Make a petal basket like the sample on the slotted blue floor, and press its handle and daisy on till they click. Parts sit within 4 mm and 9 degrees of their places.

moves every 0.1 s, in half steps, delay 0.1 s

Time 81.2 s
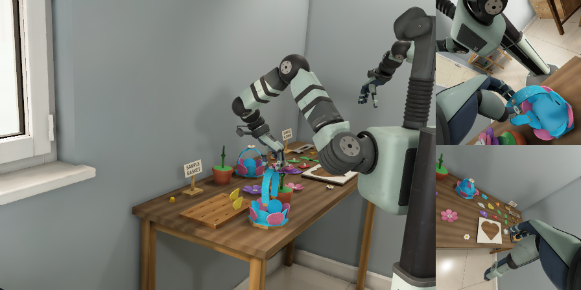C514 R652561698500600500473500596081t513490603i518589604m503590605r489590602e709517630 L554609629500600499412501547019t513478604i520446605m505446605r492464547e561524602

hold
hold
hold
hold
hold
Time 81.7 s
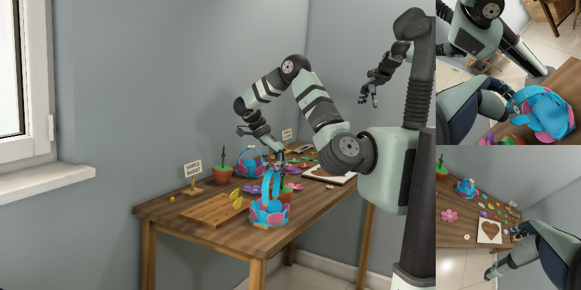C514 R652561698500600500473500596081t513490603i518589604m503590605r489590602e709517630 L555609629501600498413501550019t513478604i520446605m505446605r492464547e563524603

L503500497
hold
hold
L501498499
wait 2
L501512496501502504500
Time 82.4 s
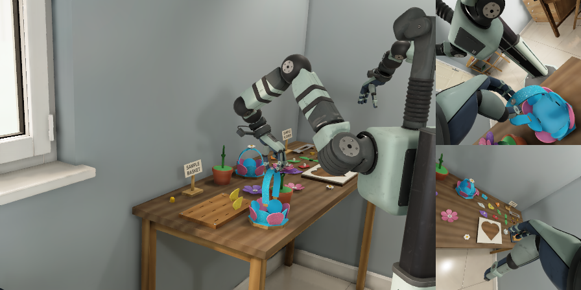C514 R652561698500600500473500596081t513490603i518589604m503590605r489590602e709517630 L555609629501600498413501550019t513478604i520446605m505446605r492464547e563524603

L501526496503502506500
L501532496
L501530496501502501500
L500518497
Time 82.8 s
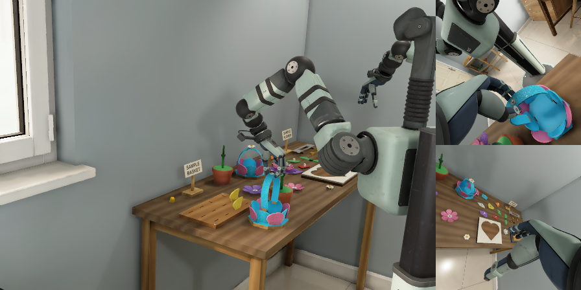C514 R652561698500600500473500596081t513490603i518589604m503590605r489590602e709517630 L555616628498600499414499551019t513478604i520446605m505446605r492464547e567526607

L500506497
hold
hold
L503520497501498501500
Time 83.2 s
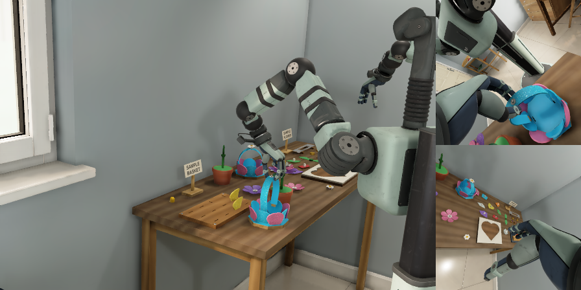C514 R652561698500600500473500596081t513490603i518589604m503590605r489590602e709517630 L555616628498600500414498552019t513478604i520446605m505446605r492464547e567526608

L503540497
L501536496
L500520497
L500510497
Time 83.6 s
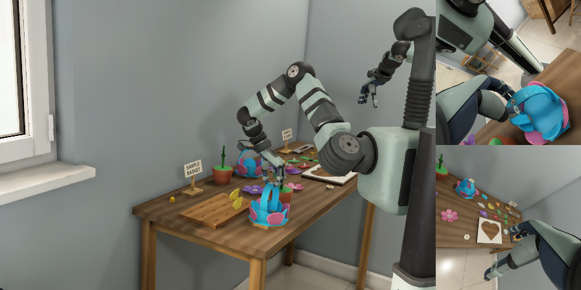C514 R652561698500600500473500596081t513490603i518589604m503590605r489590602e709517630 L555623628498600500414498551019t513478604i520446605m505446605r492464547e568530612

L500508497
Lt502487496m500506498
hold
hold
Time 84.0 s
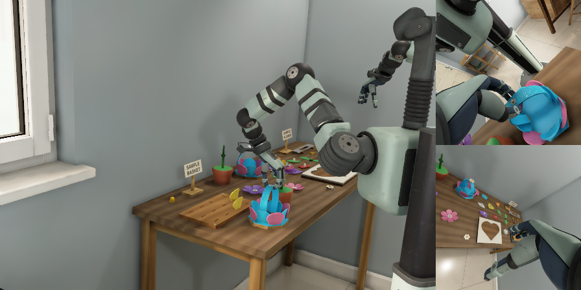C514 R652561698500600500473500596081t513490603i518589604m503590605r489590602e709517630 L555624628498600500414498551019t513478604i520446605m505446605r492464547e568530612

hold
L501504499t501489498i499506499m500505499
L501508499t500496499i500502499m500502499
Lt500501500i500500499m500500499
Li500499500m500499500
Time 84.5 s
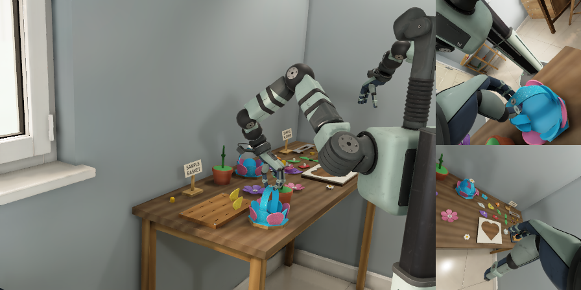C514 R652561698500600500473500596081t513490603i518589604m503590605r489590602e709517630 L555625628498600500414498551020t513478604i520446605m505446605r492464547e568531613

Li500499500m500499500
Lt500501500i500499500m500499500
Lt500502500i500497500m500497500
L501498496t500507500i500493500m500493500r500501502
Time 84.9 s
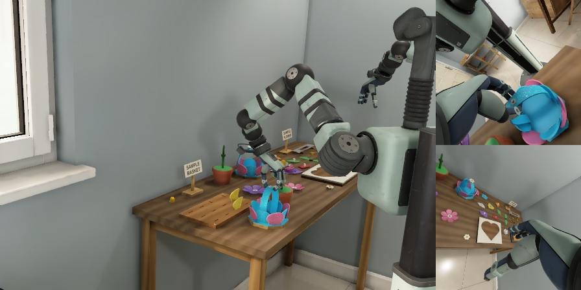C514 R652561698500600500473500596081t513490603i518589604m503590605r489590602e709517630 L555626628498600500414498551023t513480604i520444605m505444605r492464547e568531613

L501488496t500509500i500490500m500490500r500501504
L499476499t500506500r500502505
L487474507r500501505
L474482514500500497500r500501504
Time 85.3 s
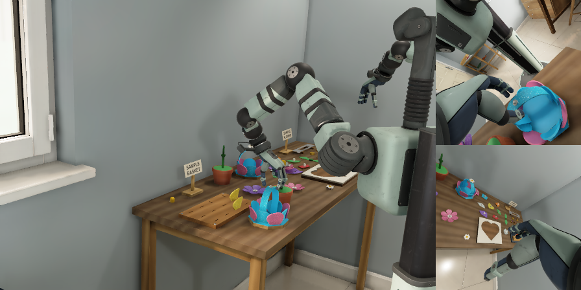C514 R652561698500600500473500596081t513490603i518589604m503590605r489590602e709517630 L555623628497600500414498551040t513488604i520435605m505435605r492466551e568530612

L471492516499500496500
L476502512499500496500
L486512505r500500501
L497516500
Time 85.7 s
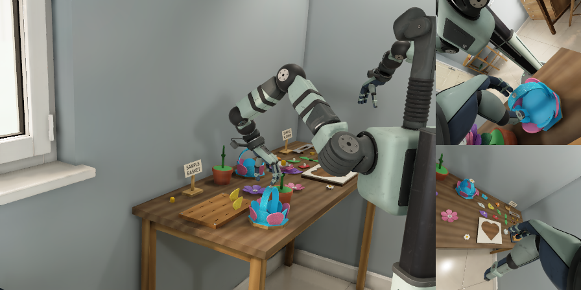C514 R652561698501600500473500596081t513490603i518589604m503590605r489590602e709517630 L549622632500600500414500551042t513488604i520433605m505434605r492467555e559532609

L503518497
L503518497
L501522499i500499501m500499501
L500524500
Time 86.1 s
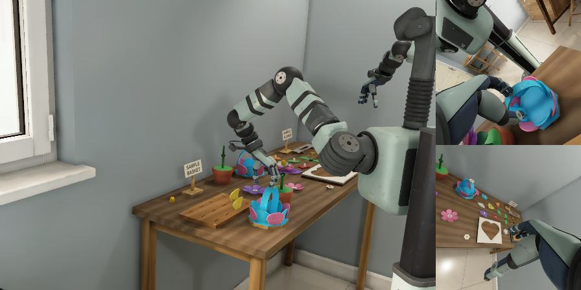C514 R653561697500600500473500596081t513490603i518589604m503590605r489590602e709517630 L549624632500600500414501551040t513488604i520435604m505436604r492466555e558534610

Li500497502m500496502
L497524500i500496502m500495502
Li500495502m500494502
Lm500494502
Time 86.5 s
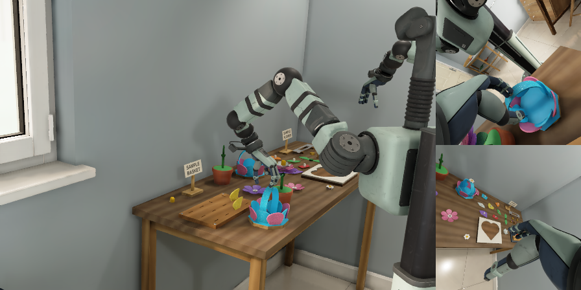C514 R653561697500600500473500596081t513490603i518589604m503590605r489590602e709517630 L549624632501600499414501551039t513488604i520436605m505436604r492466555e558534610

Li501494501m501493502
L500516500
L500500500i501494501m501493502
L501464499i501494501m500493502
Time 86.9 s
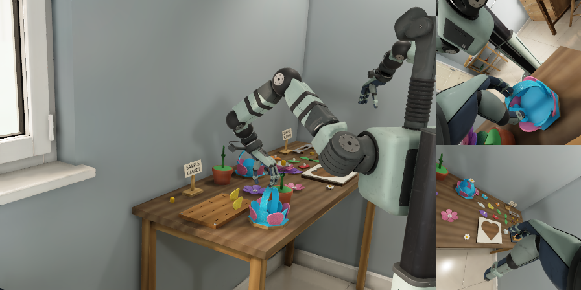C514 R652561698500600500473500596081t513490603i518589604m503590605r489590602e709517630 L549624632501600499414502551041t513488604i520435605m505435605r492466555e557535610

L503424497i500495501m500494502
L504400496i500501500m500501500
L503400494i499504499m500504498
L501428496
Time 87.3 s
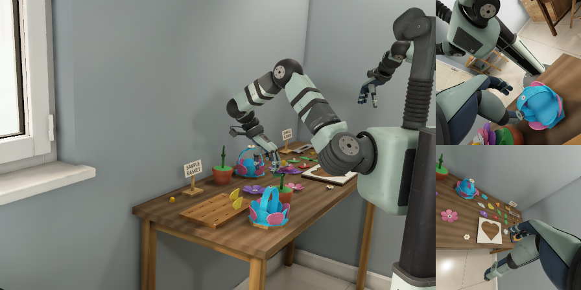C514 R652561697500600500473500596081t513490603i518589604m503590605r489590602e709517629 L549605632500600500414500551044t513488604i520431606m506431606r492466555e556525599

L499462499m500502499
L500486500m500501500
hold
hold
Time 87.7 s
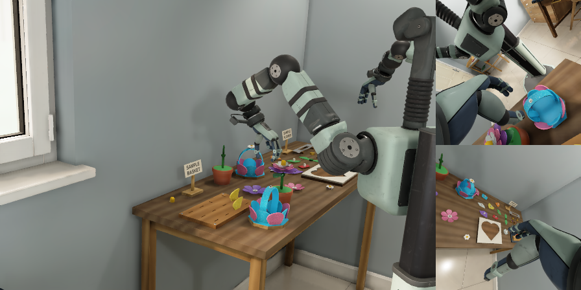C514 R652561698501600500473500596081t513490603i518589604m503590605r489590602e709517630 L549600632500600500414500551042t513488604i520433605m506433605r492466555e553524595

L503498497
hold
hold
Rr500499500
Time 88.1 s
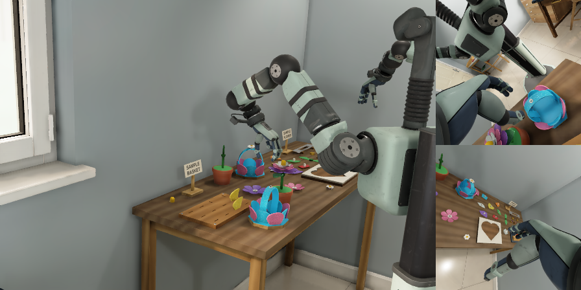C514 R652561697500600500473500596081t513490603i518589604m503590605r489590602e709517630 L549600632500600500414500551042t513488604i520433605m506433605r492466555e553524595

Ri501500500m501500500r500483501
Ri502500500r501456489
Rm502500500r502448464
Rr502465456
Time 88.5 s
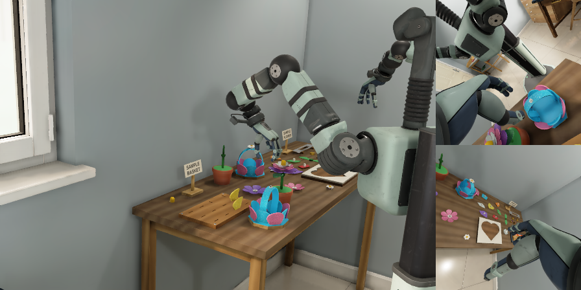C514 R652561698500600500473500596081t513490603i519589604m504590605r490545590e709517630 L549600632500600500414500551042t513488604i520433605m506433605r492466555e553524595

Rr501488467
hold
Rr500500495
R501500499t500502501i500496501m500498500
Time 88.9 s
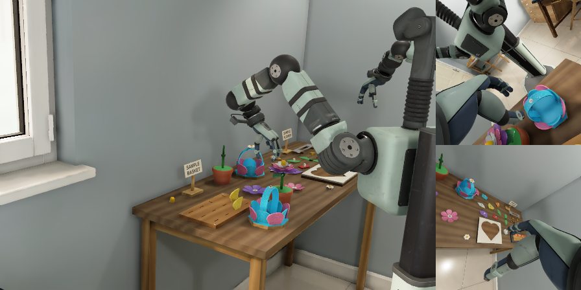C514 R652561698501600500473500596081t513489603i520589604m505590605r491533557e709517630 L549600632500600500414500551042t513488604i520433605m506433605r492466555e553524595

R499508501500502500500t500505501i500492501m500495500
R494522508500504500500t500508501i500490501m500492500
R483554525500510500500t500510501i500490500m500490500
R469586540500516500500t500510500i500490500m500489500
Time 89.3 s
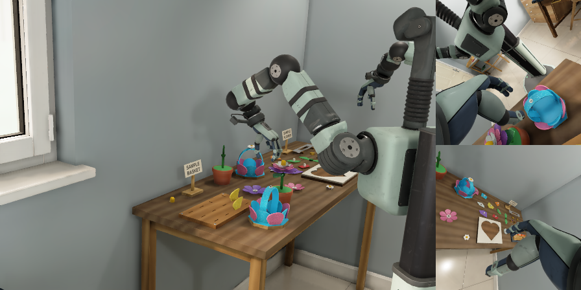C514 R651564699500600500475500597073t513496604i520579606m505583605r491533556e708517631 L549600632500600500414500551042t513488604i520433605m506433605r492466555e553524595

R461610552500520500500t500510500i500496500m500490500
R456618556501522501500t500504500i500497500m500495500
R456620556501522501500i501500500m500499500
R458618554501522501500t500508500i500495500m500497500r500500499
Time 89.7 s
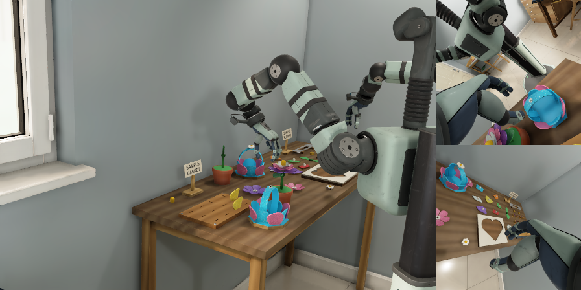C514 R641591712500600500492500600055t513505605i520572605m505573605r491533556e693528644 L549600632500600500414500551042t513488604i520433605m506433605r492466555e553524595

R461618552501520501500t500501500i500499500m500499500r500501500
R464620549501518501500t500503500i500498500m500497500
R474628536500514500500t500498500i500501500m500499500e440594541
R485634520500510500500m500500499
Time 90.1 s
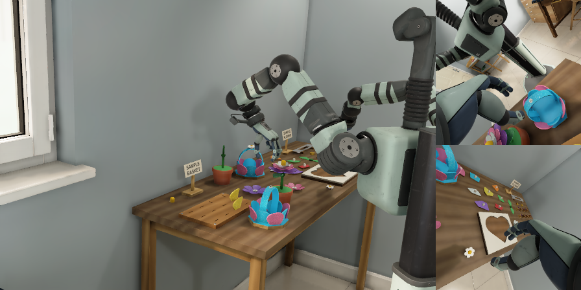C514 R633617722500600500505500600049t513509605i520570606m505570605r491534556e678544653 L548600632500600500414500551042t513488604i520433605m506433605r492466555e553524595

R496636507m500501500r500499500
R501630501
R503596497
R503556497
